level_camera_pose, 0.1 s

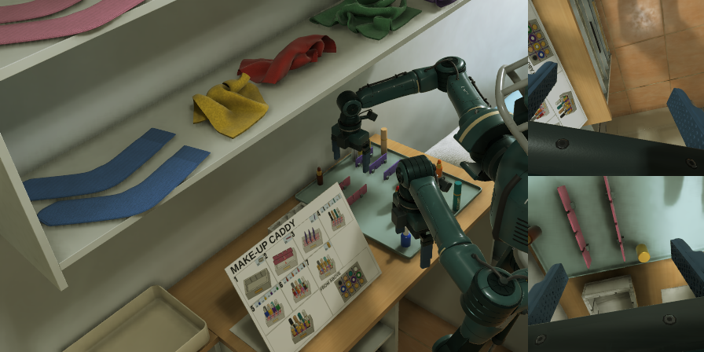R 133 1191 1585, 0 100 -1, 71 0 -71, 103. L 216 1032 1042, 0 100 0, 29 0 -96, 110. Base. Camera 1362, -7 61 79, 99 12 0
R533798646500600499571500429103 L554758510500600500529500404110 B500500500

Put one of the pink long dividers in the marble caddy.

R533805647500600499571500429067
